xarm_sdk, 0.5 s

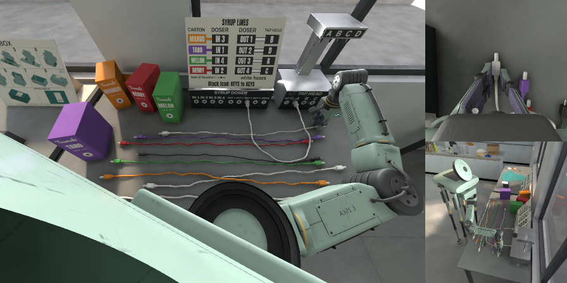R 827 -258 23, 12 -18 -98, -85 -52 -1, 16. Base. Head 24 57. Camera 220 29 550, 50 22 -84, 41 -91 0
arm.set_servo_cartesian([827.5, -258.0, 23.2, -179.6, -12.7, -58.7])
arm.set_gripper_position(110)
base.move(0.0, 0.0, 0.0)
head.move(24.0, 56.9)

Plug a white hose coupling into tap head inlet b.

arm.set_servo_cartesian([827.3, -257.6, 29.6, -179.7, -12.6, -58.6])
arm.set_gripper_position(59)
base.move(0.1, 0.1, 0.0)
head.move(24.1, 56.8)
